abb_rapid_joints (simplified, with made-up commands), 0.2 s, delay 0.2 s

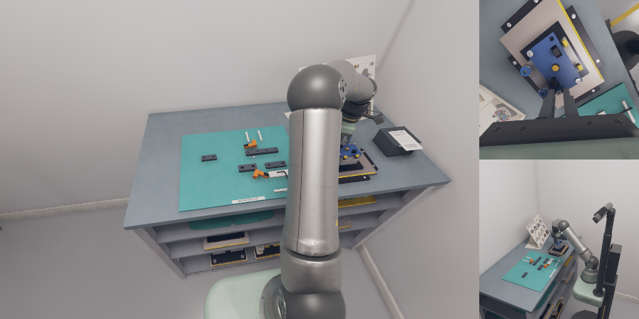R joints 4 43 -46 87 33 64 63, 516 -319 109, 0 0 -100, -87 50 0, 15. Torso joints 532. Base. Head -9 49. Camera 10 138 660, 65 -10 -75, -15 -99 0
MoveAbsJ [4.1,42.9,-45.8,87.4,32.8,63.9,62.8], v10, fine, tool0;
g_MoveTo 14.5;
Set_torso [531.5];
Set_base [0.0,0.0,0.0];
Set_head [-8.7,48.7];

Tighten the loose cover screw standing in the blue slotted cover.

MoveAbsJ [9.4,39.1,-36.5,87.1,25.0,62.1,22.5], v200, fine, tool0;
Set_base [0.0,0.1,0.0];
Set_head [-8.8,48.7];
